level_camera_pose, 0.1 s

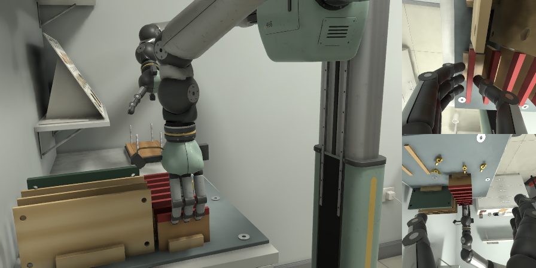R -131 142 1055, 21 70 -68, 95 1 31, 126, tips 0 -83 141, 23 82 142, 0 82 142, -23 82 142. L -43 292 650, 0 100 0, -31 0 95, 14, tips 0 16 145, 23 -15 146, 0 -15 146, -23 -15 146. Base. Camera 1236, -1 21 98, 100 3 0
R467536514521570432595501531126t500500500i500500500m500500500r500500500 L489573413500600500469500595014t500500500i500500500m500500500r500500500 B500500500

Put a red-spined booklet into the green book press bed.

L489573413500600500469500595005t500495500i500505500m500505500r500505500
